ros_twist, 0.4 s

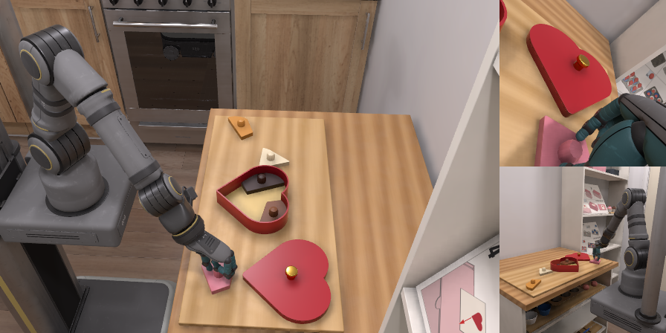R 430 -215 40, -1 0 -100, 92 -39 -1, 18, tips 13 18 104, 13 60 105, 5 36 63. Base. Camera 527 -765 860, -4 72 -69, 100 6 0

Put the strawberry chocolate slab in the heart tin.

twist: {linear: {x: 0.000, y: 0.000, z: -0.001}, angular: {x: 0.00, y: 0.00, z: 0.00}}
gripper: {position: 0.014}
thumb: {thumb_x: 0.000, thumb_y: 0.008, thumb_z: 0.000}
index: {index_x: 0.000, index_y: -0.010, index_z: 0.000}
middle: {middle_x: 0.000, middle_y: 0.000, middle_z: 0.000}
cmd_vel: {linear: {x: 0.000, y: 0.000}, angular: {z: 0.000}}
